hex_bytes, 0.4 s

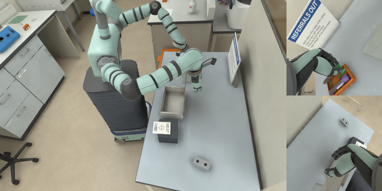R 189 675 581, 38 72 58, -23 68 -70, 40, tips 12 13 105, 18 65 106, 3 66 105. L 234 914 1006, 2 100 4, -97 0 25, 11, tips 13 -28 105, 18 -51 106, 3 -51 106. Base. Camera 1762, -12 78 61, 99 16 0

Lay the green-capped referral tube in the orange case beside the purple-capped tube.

7F37EC80D80080080080C8008008008008008008008008007E97FC80A800800800FFF800800800800800800800800800800800800
